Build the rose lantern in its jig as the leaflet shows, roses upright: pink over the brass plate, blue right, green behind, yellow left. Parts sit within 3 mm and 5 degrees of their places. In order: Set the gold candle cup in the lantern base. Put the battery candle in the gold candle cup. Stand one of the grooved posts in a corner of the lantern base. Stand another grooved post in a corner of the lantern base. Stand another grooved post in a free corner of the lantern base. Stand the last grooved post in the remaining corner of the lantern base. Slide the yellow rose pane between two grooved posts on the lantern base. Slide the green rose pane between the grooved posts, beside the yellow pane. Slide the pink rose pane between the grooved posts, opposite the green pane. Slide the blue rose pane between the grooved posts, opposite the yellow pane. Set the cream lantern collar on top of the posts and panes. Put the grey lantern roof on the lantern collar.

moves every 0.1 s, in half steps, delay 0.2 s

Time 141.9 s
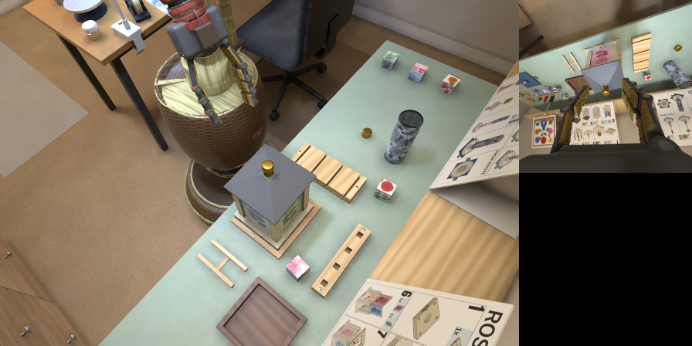C559 R477631367528589463581499559069e438558494

hold
hold
R496498500
R496498500
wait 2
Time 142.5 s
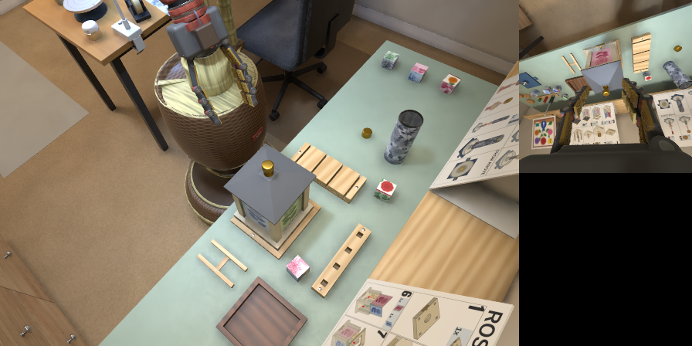C559 R477631367527589463581499559069e438558494

hold
hold
hold
hold
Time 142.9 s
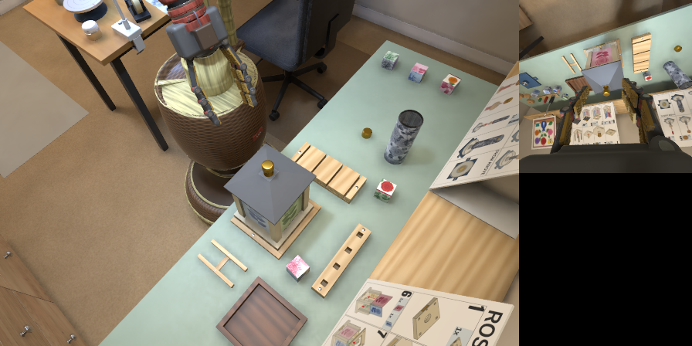C559 R477631367527589463581499559069e438558494

hold
hold
hold
hold
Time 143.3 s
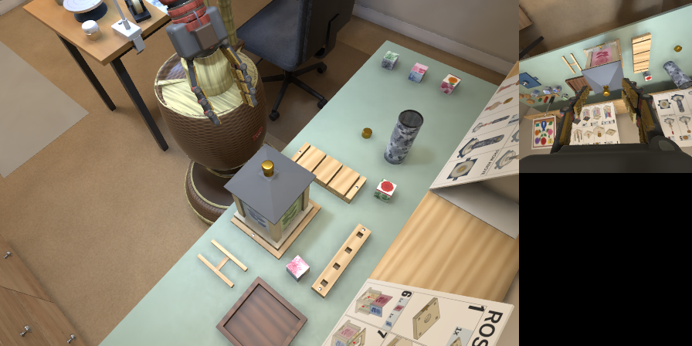C559 R477631367527589463581499559069e438558494

done
